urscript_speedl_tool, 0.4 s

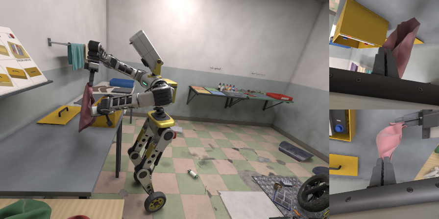R -414 226 895, -8 99 -15, 52 -8 -85, 2. L -351 400 839, -48 58 66, -81 -1 -59, 2. Base. Camera 1400, 5 35 94, 99 -13 0

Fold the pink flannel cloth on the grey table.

speedl(in_tool([0.034, 0.007, 0.015, 0.02, 0.03, 0.20]), a=5) # right
rq_move(244) # right
speedl(in_tool([-0.002, 0.027, -0.111, 0.14, 0.50, 0.17]), a=5) # left
rq_move(242) # left
set_base([0.000, 0.000, 0.000])
